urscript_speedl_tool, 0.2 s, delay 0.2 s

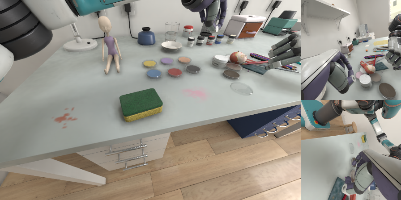R 397 170 312, -22 86 47, -89 2 -45, 21, tips 17 20 106, 17 75 105, 6 36 87, -8 32 78, -18 32 70. L 226 83 396, 54 84 -2, -57 34 -75, 0, tips 17 -40 104, 20 -52 101, 7 -34 78, -8 -30 71, -17 -31 63. Camera 209, 0 73 68, 100 0 0

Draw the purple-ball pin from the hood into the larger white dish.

speedl(in_tool([0.003, 0.000, -0.002, 0.00, 0.00, 0.00]), a=5) # right
rq_move(250) # right
set_thumb([0.001, 0.014, 0.001]) # right
set_index([0.004, -0.005, -0.001]) # right
set_middle([0.000, 0.000, 0.000]) # right
set_ring([0.000, 0.000, 0.000]) # right
set_little([0.000, 0.000, 0.000]) # right
speedl(in_tool([0.003, 0.000, 0.001, 0.00, 0.00, 0.00]), a=5) # left
rq_move(255) # left
set_thumb([0.000, 0.000, 0.000]) # left
set_index([0.000, 0.000, 0.000]) # left
set_middle([0.000, 0.000, 0.000]) # left
set_ring([0.000, 0.000, 0.000]) # left
set_little([0.000, 0.000, 0.000]) # left
